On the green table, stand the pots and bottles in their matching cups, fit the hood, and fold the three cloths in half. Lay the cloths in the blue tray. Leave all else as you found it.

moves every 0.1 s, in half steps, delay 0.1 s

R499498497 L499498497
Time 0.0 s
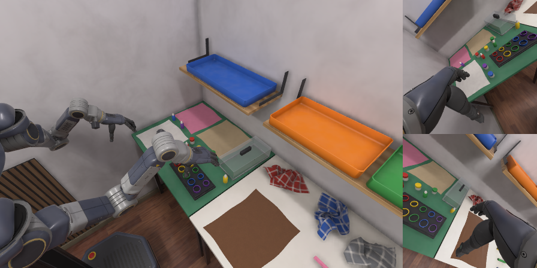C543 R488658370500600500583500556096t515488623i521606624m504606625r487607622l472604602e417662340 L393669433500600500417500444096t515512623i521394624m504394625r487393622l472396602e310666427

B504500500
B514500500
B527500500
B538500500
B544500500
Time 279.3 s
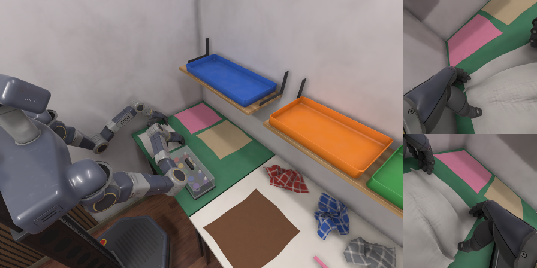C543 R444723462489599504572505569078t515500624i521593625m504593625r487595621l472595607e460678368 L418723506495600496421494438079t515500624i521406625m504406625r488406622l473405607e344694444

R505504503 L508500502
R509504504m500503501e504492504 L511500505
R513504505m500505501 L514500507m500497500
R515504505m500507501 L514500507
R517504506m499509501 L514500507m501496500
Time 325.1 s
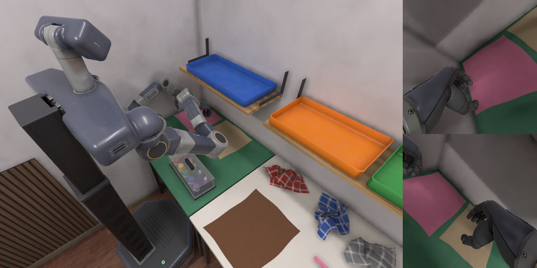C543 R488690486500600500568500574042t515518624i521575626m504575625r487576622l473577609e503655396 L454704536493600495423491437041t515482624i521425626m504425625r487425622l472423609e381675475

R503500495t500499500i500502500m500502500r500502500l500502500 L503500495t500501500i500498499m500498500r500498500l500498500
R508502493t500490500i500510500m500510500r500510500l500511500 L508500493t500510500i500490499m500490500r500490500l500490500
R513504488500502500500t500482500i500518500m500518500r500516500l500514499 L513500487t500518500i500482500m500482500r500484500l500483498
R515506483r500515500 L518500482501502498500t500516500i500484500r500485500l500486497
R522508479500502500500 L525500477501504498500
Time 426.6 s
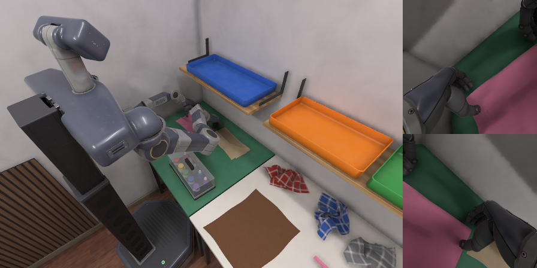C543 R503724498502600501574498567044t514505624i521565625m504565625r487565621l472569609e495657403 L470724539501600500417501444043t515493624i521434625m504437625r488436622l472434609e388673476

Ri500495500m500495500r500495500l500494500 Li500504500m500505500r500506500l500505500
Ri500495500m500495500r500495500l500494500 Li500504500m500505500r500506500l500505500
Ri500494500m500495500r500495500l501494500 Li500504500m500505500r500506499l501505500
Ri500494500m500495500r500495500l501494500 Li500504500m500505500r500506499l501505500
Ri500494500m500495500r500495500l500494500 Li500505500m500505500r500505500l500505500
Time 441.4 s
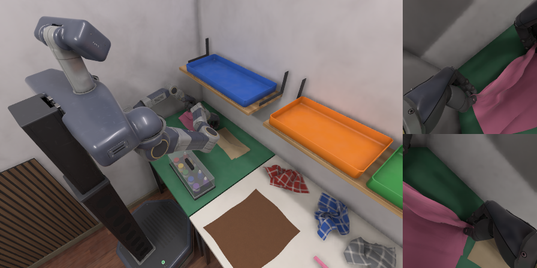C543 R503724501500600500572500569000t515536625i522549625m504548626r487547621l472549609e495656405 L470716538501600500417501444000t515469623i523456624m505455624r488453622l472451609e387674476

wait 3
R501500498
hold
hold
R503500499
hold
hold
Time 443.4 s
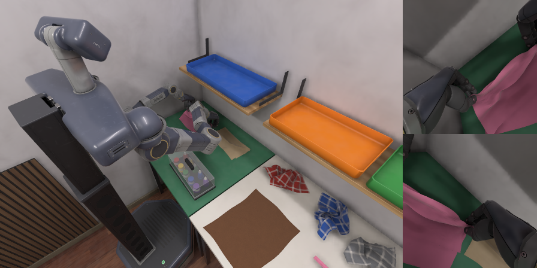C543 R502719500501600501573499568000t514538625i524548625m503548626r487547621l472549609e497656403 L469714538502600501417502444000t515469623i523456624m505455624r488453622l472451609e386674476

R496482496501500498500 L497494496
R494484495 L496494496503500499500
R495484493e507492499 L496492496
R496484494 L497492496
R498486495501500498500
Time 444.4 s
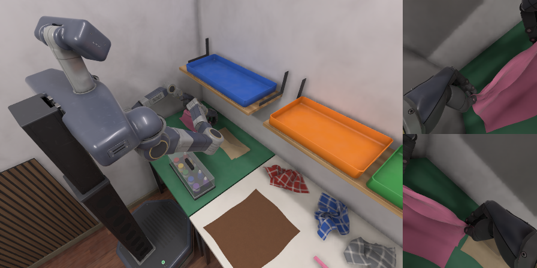C543 R501712498502600502573497568000t514538625i524548625m503548626r487547621l472549609e499655401 L468711538503600502417503444000t515469623i523456624m505455624r488453622l472451609e385675475

hold
R499496497 L499496497
R497494496 L499494497501500498500
R497490496503500499500 L498492495
R498486495 L498488495501500498500
R497484492501500498500 L498486495501500498500
R497480492502500496500 L496486494502500496500
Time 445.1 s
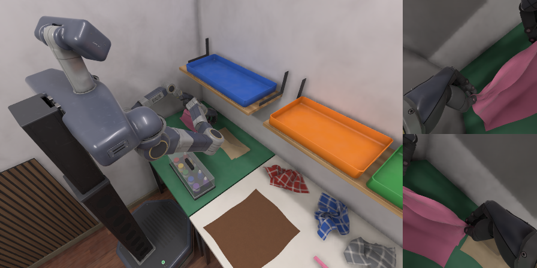C543 R500710497503600503573496568000t514538625i524548625m503548626r487547621l472549609e500655401 L468710537504600502417504444000t515469623i523456624m505455624r488453622l472451609e385675474

R495478493504500497500 L495484493
R494474490504500497500 L495480493504500497500
R494470490502500496500 L495478493504500497500
R494468490502502496500 L495478493502500496500
R494468490504502496500e508490497 L495476493503500495500
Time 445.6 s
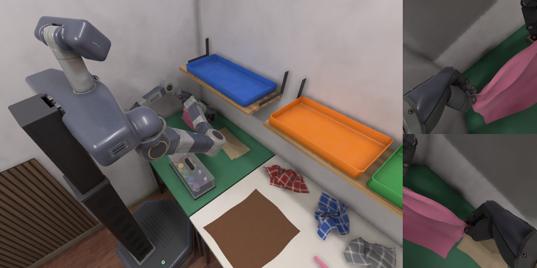C543 R499704496506600505573492568000t514538625i524548625m503548626r487547621l472549609e501655399 L467705536506600505417508444000t515469623i523456624m505455624r488453622l472451609e383676473

R494468490504500496500 L496476491503500495500
R495468488504500497500 L496476491502500496500
R493468487504500497500 L496476491504500497500
R493468487503500495500 L494476490504500496500
R493470487503502495500 L493476487503502495500
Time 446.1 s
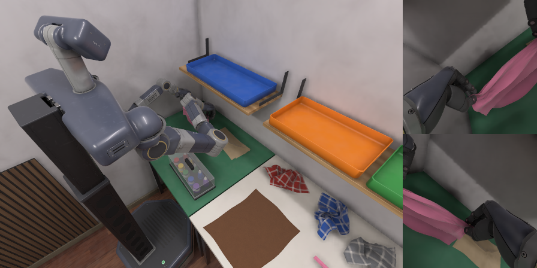C543 R498695493509599509573487567000t514538625i524548625m503548626r487547621l472549609e503654397 L466699534510599507418513445000t515469623i523456624m505455624r488453622l472451609e382677471

R493470483504502496500 L494478486503502495500
R492472480504500496500 L493478483503500495500
R490476479504500496500e509496491 L492478480504500496500
R489476477504502496500 L492480480504500496500
R490476475504502496500 L491482478503502495500
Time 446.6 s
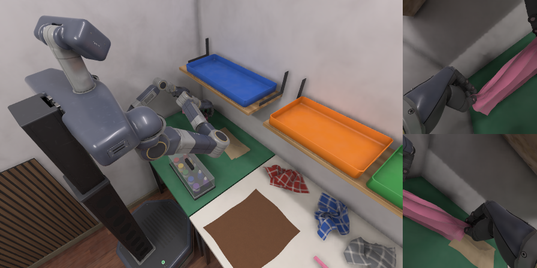C543 R496688489514598513573481566000t514538625i524548625m503548626r487547621l472549609e505653395 L464693531515598510418519446000t515469623i523456624m505455624r488453622l472451609e380679468

R488480474504500496500 L489484477504502493500
R489482472503502495500 L490484475504500493500
R489484472504502493500 L491484473505500494500
R488484471505500494500 L491486473504502496500
R488484471504500496500 L491486473503502495500
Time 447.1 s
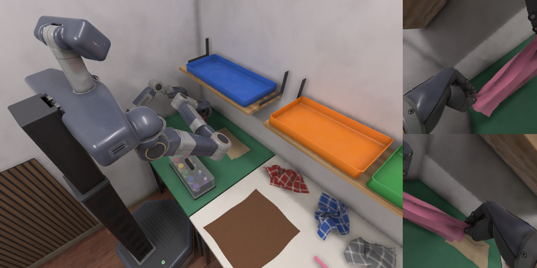C543 R493682483519597516573475564000t514538625i524548625m503548626r487547621l472549609e506654392 L462688525521597514419526447000t515469623i523456624m505455624r488453622l472451609e377683461

R489484472504502496500e505500489 L491486473503502495500
R489486472504502496500e507498490 L491486473505502494500
R491486473503502495500 L490488475
R490486475503500495500 L492488476503500495500
R490490479504500496500 L493488479503500495500
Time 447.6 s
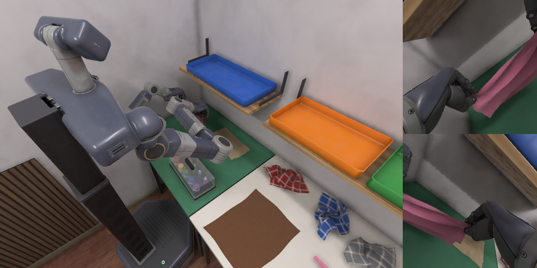C543 R491678475524595520572468561000t514538625i524548625m503548626r487547621l472549609e507655388 L460685518526595517420531449000t515469623i523456624m505455624r488453622l472451609e375685454

R492490480504502496500 L492492480502502496500
R493490483 L493492483502502496500
R494492486501500498500 L496492487502500496500
R496494487502500496500 L495494488502500496500
R495494488 L496496489
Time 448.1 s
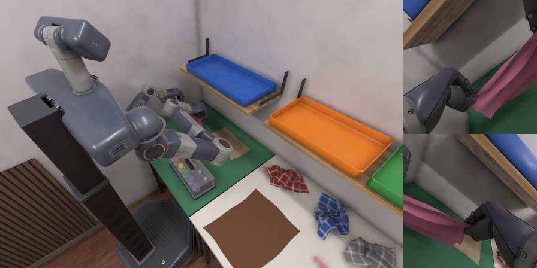C543 R489676471527593523572464560000t514538624i524548625m503548626r487547621l472549609e507656386 L459683513530593519421536450000t515469623i523456624m505455624r488453622l472451609e374686448

R497494492 L496496494
R498496495 L498496495
hold
hold
R499500497503500499500
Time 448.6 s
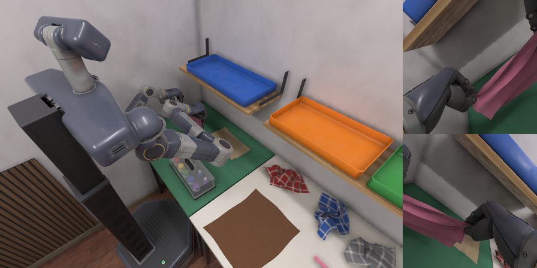C543 R488675469528593523571463560000t514538624i524548625m503548626r487547621l472549609e507656386 L458682512531593519421537451000t515469623i523456624m505455624r488453622l472451609e373687447

L498500499503500499500
R498498499500500500500
R498498499 L499498497500500500500
hold
hold
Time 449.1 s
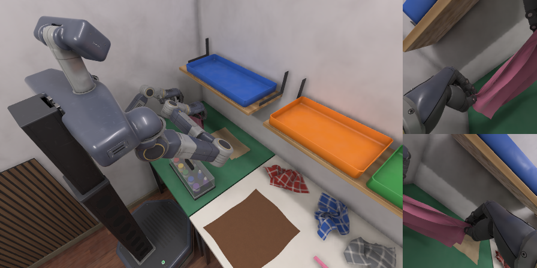C543 R488675469529593524571463560000t514538624i524548625m503548626r487547621l472549609e507656386 L458682512532593520421537451000t515469623i523456624m505455624r488453622l472451609e373687446

hold
hold
R499494497e502490501 L498494499
R499484497e502482501 L498484499e496484503
R499474497e500474500 L498474499e496474503
R499464497e500466500 L499464497e499466502
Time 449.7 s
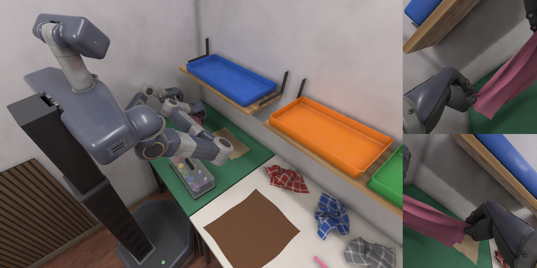C543 R488672469529593524571463560000t514538624i524548625m503548626r487547621l472549609e508654386 L458680512532593520421537451000t515469623i523456624m505455624r488453622l472451609e373685447

R498456499e501458503 L499456497e500460504
R498448499e500456504 L498448499e500458509
R499450497e501458503 L498450499e501458507
R499454497e501458503 L499454497e500458504
R499456497e500458500 L499458497e501460503
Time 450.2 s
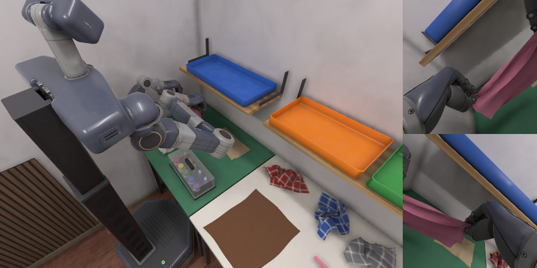C543 R488660469529593524571463560000t514538624i524548625m503548626r487547621l472549609e508643386 L458667512532593520421537451000t515469623i523456624m505455624r488453622l472451609e373674448

R498460499e500460500 L498462499e500460500
R498462499e500460500 L498460499e500460500
R498460499e500460500 L499458497e501458503
R499460497e500460500 L499460497e500460500
R499458497e500460500 L498458499e499460502
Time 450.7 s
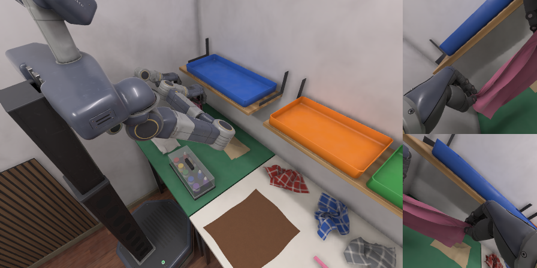C543 R488649469529593524571463560000t514538624i524548625m503548626r487547621l472549609e508632387 L458656512532593520421537451000t515469623i523456624m505455624r488453622l472451609e373663448

R499460497e500460500 L499460497e499460502
R499460497e500460500 L499458497e499460502
R499458497e500460500 L498458499e501460503
R498458499e499460502 L498458499e501460503
R498460499e500460500 L499460497e500460500
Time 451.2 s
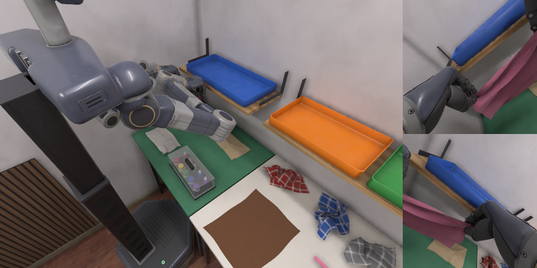C543 R488637469529593524571463560000t514538624i524548625m503548626r487547621l472549609e508621386 L458644512532593520421537451000t515469623i523456624m505455624r488453622l472451609e373652448

R499460497e500460500 L499462497e500460500
R499460497e500462500 L498460499e500460500
R499460497e500460500 L498460499e499460502
R499458497e500460500 L499458497e499460502
R499460497e500460500 L499460497e500460500
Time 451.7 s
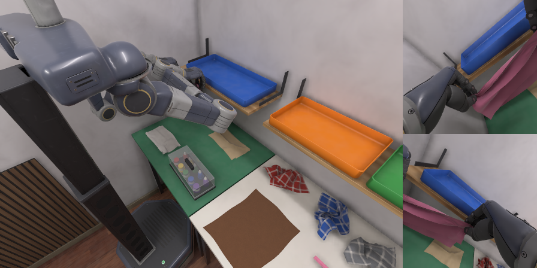C543 R488626469529593524571463560000t514538624i524548625m503548626r487547621l472549609e508610386 L458634512532593520421537451000t515469623i523456624m505455624r488453622l472451609e373641448

R499466497e499462497 L499466497e499460497
R499476497e498468495 L498476499e499464493
R499486497e499482497 L498486499e500480496
Le500494500
hold
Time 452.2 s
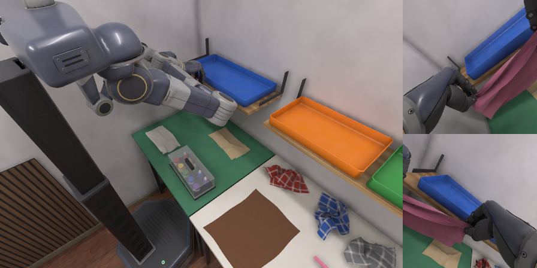C543 R488620469529593524571463560000t514538624i524548625m503548626r487547621l472549609e507601386 L458627512532593520421537451000t515469623i523456624m505455624r488453622l472451609e373631447

hold
hold
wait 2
R499494497 L498494495
R500490496 L500490496501500498500
R501486494501500498500 L503484495
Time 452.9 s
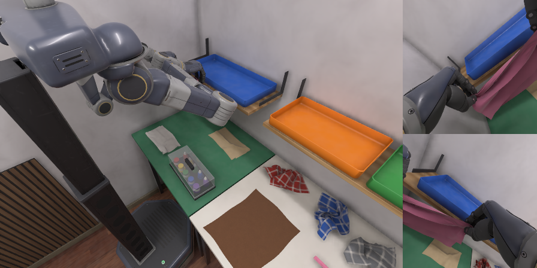C543 R488620469529593524571463560000t514538624i524548625m503548626r487547621l472549609e508601386 L458627512532593520421537451000t515469623i523456624m505455624r488453622l472451609e373631447

R504480493 L501480494501500498500
R504474491503500499500 L502474492
R504468491504500497500 L505470489502500496500
R505464489 L506464487
R505460487502500496500e511482505 L505460489504500497500
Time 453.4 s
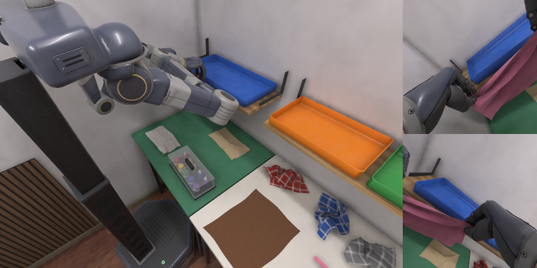C543 R490614468530592526570461559000t514538624i524548625m503548626r487547621l472549609e509599385 L459621510534592521422539451000t515469623i523456624m505455624r488453622l472451609e373631449

R506458487503500495500e513480505 L505458489504500497500
R507458486e510482503 L506458487502500496500
R507456486504500497500e509484500 L506458487502500496500
R506456487504500497500e510482503 L506458487503500495500
R506458487504500497500 L506456487
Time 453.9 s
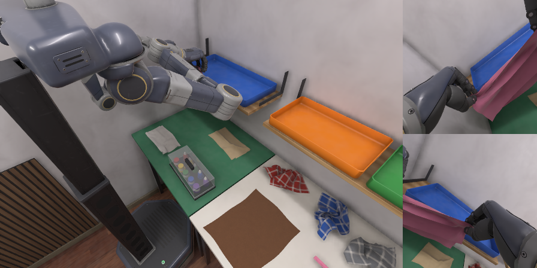C543 R492602465533590528569457558000t514538624i524548625m503548626r487547621l472549609e512595386 L461610508536590523423543452000t515469623i523456624m505455624r488453622l472451609e376629455

R506458487502500496500 L506456487502500496500
R507458486503502495500 L506458487503500495500
R507458486 L506458487
R506458487504500497500 L505458489504500497500
R508458488504500497500e512476499 L507458490504500497500
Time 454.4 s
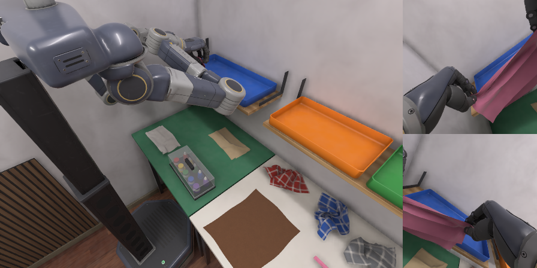C543 R494591462536589529568454557000t514538624i524548625m503548626r487547621l472549609e514590387 L464598505540588524425547453000t515469623i523456624m505455624r488453622l472451609e380627463

R513458491502500496500 L513460493
R520462496 L520464496501500498500
R529474505499500502500 L527472505500500500500
R534482513498500504500 L534482513498500504500
R537490516498500504500 L536490518496502504500
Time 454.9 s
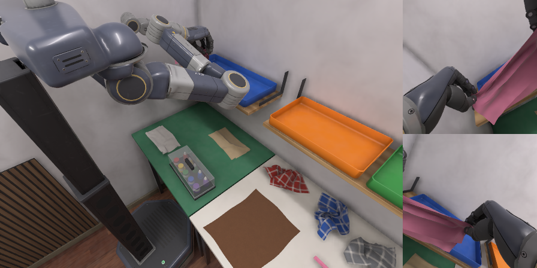C543 R499581461537588530567452556000t514538624i524548625m503548626r487547621l472549609e516585387 L469588504541588526426548454000t515469623i523456624m505455624r488453622l472451609e386621472

R535496520497500505500 L533496519496502504500e520474532
R531498518496500504500 L529498519497500505500
R528496516496500503500 L528498516498500504500
R527498513498500504500e503492495 L527498513498500504500
R523498512498500504500e505492494 L522498513498500504500
